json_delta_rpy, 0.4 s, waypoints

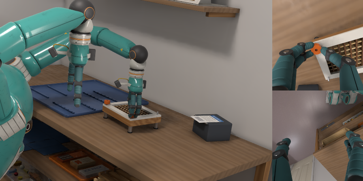R 292 -329 270, 0 0 -100, 0 100 0, 126, tips 0 -75 146, 12 74 147, -12 74 147. L 556 82 83, 0 0 -100, -6 100 0, 14, tips 0 15 144, 12 -16 146, -12 -16 146. Base. Camera 177 -1576 637, 22 94 -26, 97 -20 11

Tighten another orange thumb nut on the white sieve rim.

{"right": {"position": {"x": 0.0, "y": -0.1, "z": -0.1}}, "left": {"position": {"x": 3.9, "y": -0.8, "z": 0.0}, "rotation": {"roll": -0.2, "pitch": 0.0, "yaw": -50.0}, "grip": 0.00, "thumb": {"thumb_x": 0.0, "thumb_y": -28.2, "thumb_z": -16.8}, "index": {"index_x": 0.0, "index_y": 24.8, "index_z": -10.9}, "middle": {"middle_x": 0.0, "middle_y": 25.2, "middle_z": -12.1}}, "base": {"forward": -0.5, "left": -0.2, "turn_left": 0.0}}
